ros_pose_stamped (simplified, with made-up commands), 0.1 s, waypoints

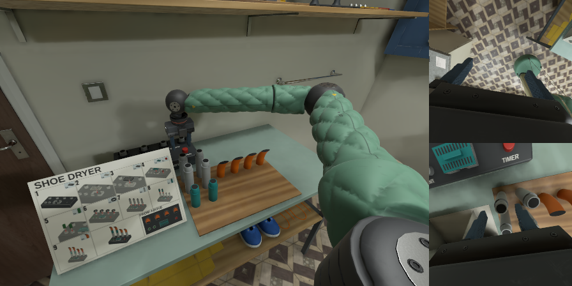R 768 -326 209, 10 -2 -99, -17 -99 0, 59. L 526 694 540, 0 0 -100, 0 -100 0, 110. Base. Head -35 33. Camera 131 -50 660, 68 -49 -54, -58 -81 0
right_pose: {position: {x: 0.7676, y: -0.3255, z: 0.2092}, orientation: {x: 0.995, y: -0.085, z: 0.051, w: 0.006}}
right_gripper: {position: 0.0590}
left_pose: {position: {x: 0.5265, y: 0.6935, z: 0.5395}, orientation: {x: 1.000, y: 0.000, z: -0.001, w: 0.001}}
left_gripper: {position: 0.1100}
base: {forward: 0.0000, left: 0.0000, turn_left: 0.000}
head: {pan: -0.619, tilt: 0.569}

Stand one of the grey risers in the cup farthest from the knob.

right_pose: {position: {x: 0.7626, y: -0.3235, z: 0.1946}, orientation: {x: 0.995, y: -0.084, z: 0.049, w: 0.006}}
left_pose: {position: {x: 0.5268, y: 0.6931, z: 0.5393}, orientation: {x: 1.000, y: 0.000, z: -0.001, w: 0.001}}
base: {forward: 0.0000, left: 0.0003, turn_left: 0.000}
head: {pan: -0.606, tilt: 0.571}
